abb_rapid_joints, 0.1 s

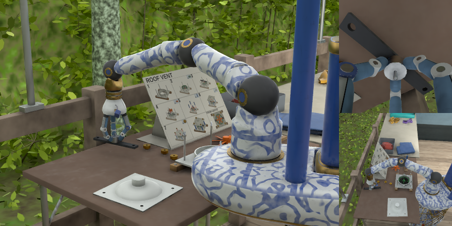R joints -133 -74 -129 55 -53 70 -6, 615 -280 73, 0 -1 -100, 100 2 0, 27, tips 0 -21 145, 18 11 146, -19 11 145. Torso joints 579. Base. Camera -105 1331 665, 29 -92 -27, -95 -30 0
MoveAbsJ [-132.6,-73.7,-128.9,55.1,-52.9,70.2,-5.6], vmax, fine, tool0;
g_MoveTo 26.8;
Set_thumb [0.0,-21.4,145.4];
Set_index [18.1,10.9,145.7];
Set_middle [-18.8,10.8,145.4];
Set_torso [578.7];
Set_base [0.0,0.0,0.0];

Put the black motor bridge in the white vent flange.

MoveAbsJ [-125.1,-67.0,-126.8,69.4,-53.2,67.7,-10.0], vmax, fine, tool0;
g_MoveTo 11.4;
Set_thumb [0.0,5.6,129.9];
Set_index [-15.4,-8.6,120.2];
Set_middle [14.8,-8.2,119.9];
Set_base [-0.2,-0.1,0.0];
